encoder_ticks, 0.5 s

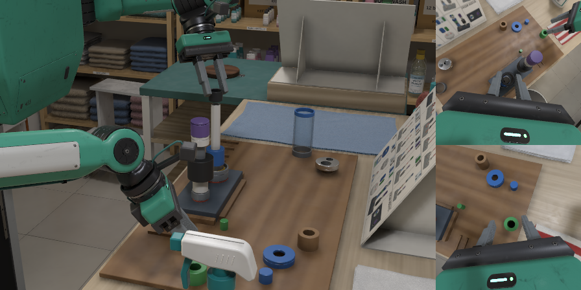R joints 68 70 -82 119 -118 51 28, 577 -300 91, 50 26 -83, 47 -88 0, 57. L joints 92 42 -84 128 72 -68 -137, 511 46 243, 39 -42 -82, -73 -68 0, 29. Torso joints 692. Base. Camera 859 -1106 619, -26 88 -39, 96 29 1
2826,2843,1114,3401,704,2631,2365,57,3089,2523,1091,3501,2869,1275,485,29,692,0,0,2048

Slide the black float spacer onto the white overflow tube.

2795,2843,1106,3383,680,2588,2359,57,3084,2525,1089,3502,2863,1282,483,0,692,0,0,2048
